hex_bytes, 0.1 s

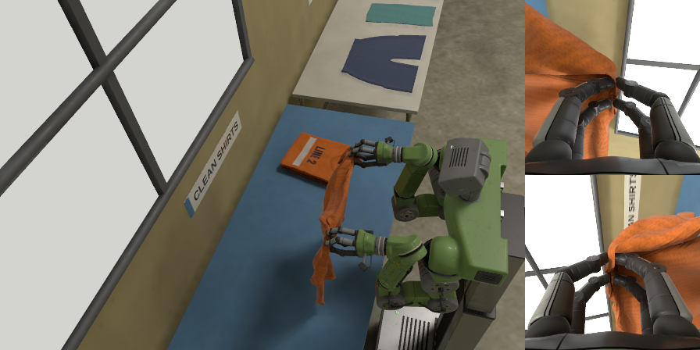R 173 1251 1131, -93 18 31, 15 98 -9, 0, tips 18 -10 144, 18 6 142, -18 7 143, -18 -9 144. L 51 1251 761, -94 17 31, -18 -98 2, 0, tips 19 9 144, 18 -5 142, -18 -8 143, -18 8 144. Base. Camera 2710, -10 76 64, 99 13 0

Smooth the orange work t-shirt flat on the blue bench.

7FE7FF7F7800800800FFF8008008008008008008008008008008008008018017F7800800800FFF8008008008008008008008008008008008006BB81D7FF
